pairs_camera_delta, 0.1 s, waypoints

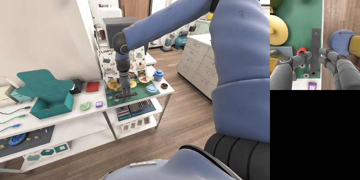R -65 31 668, 0 71 71, 25 68 -69, 20, tips 0 -22 176, 15 20 178, -15 20 178. Camera 559, 0 -71 -71

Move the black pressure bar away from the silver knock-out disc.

position x=+81 y=-14 z=+28 rotation rx=+0.1 ry=+0.6 rz=+0.6 grip=-15 thumb thumb_x=+0 thumb_y=+18 thumb_z=-7 index index_x=+0 index_y=-16 index_z=-6 middle middle_x=+0 middle_y=-14 middle_z=-5
